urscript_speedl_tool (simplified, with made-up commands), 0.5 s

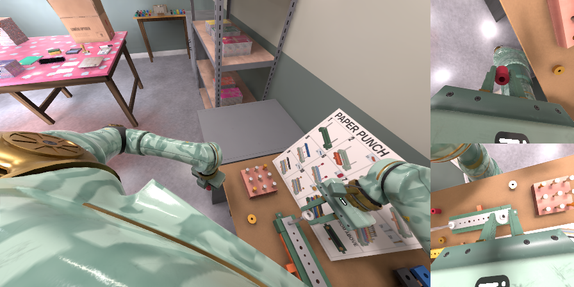R 275 456 96, -44 89 -11, -23 0 97, 26. L -23 546 221, 1 100 0, 85 -1 -53, 27. Base. Camera 655, 0 78 62, 100 0 0

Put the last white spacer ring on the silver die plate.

right: speedl(in_tool([-0.015, 0.001, 0.025, -0.01, 0.02, 0.01]), a=5)
right: rq_move(209)
left: speedl(in_tool([0.000, 0.000, 0.000, 0.00, 0.00, 0.00]), a=5)
left: rq_move(212)
set_base([0.000, 0.000, 0.000])
